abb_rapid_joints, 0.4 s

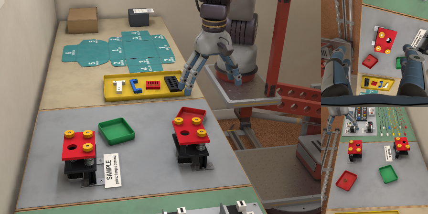R joints -62 22 89 0 69 50, 562 496 1046, -1 -1 -100, 98 22 -1, 126, tips 18 -74 147, 18 74 147, -18 75 147, -18 -74 147. Torso joints 342. Camera 839 1392 1502, -14 -86 -50, -99 16 0
MoveAbsJ [-62.5,22.3,89.5,0.2,68.8,49.9], vmax, fine, tool0;
g_MoveTo 126.1;
Set_thumb [18.4,-74.2,146.7];
Set_index [18.4,74.3,146.7];
Set_middle [-18.4,74.5,146.7];
Set_ring [-18.4,-73.8,146.8];
Set_torso [341.5];

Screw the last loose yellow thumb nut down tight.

Stop;
